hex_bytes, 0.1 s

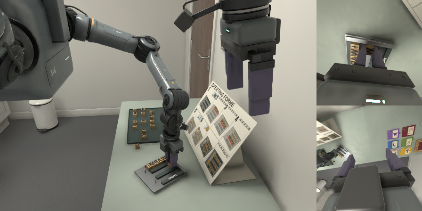R 143 165 365, 15 99 0, 5 -1 -100, 94. L 39 662 781, 0 100 0, 59 0 -81, 21. Base. Camera 697, -1 45 89, 100 2 0

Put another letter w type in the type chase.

8008008008008008000008008008008008008009DC800800800
